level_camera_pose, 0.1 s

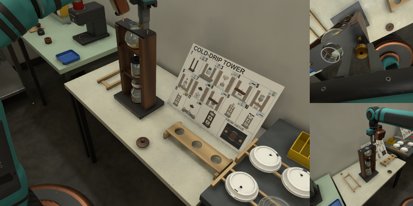R -37 383 849, 0 100 0, 45 0 -89, 24. Base. Camera 804, 0 67 75, 100 0 0
R491596462500600500545500411024 B500500500

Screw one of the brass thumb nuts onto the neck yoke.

R491596463500600500545500411000
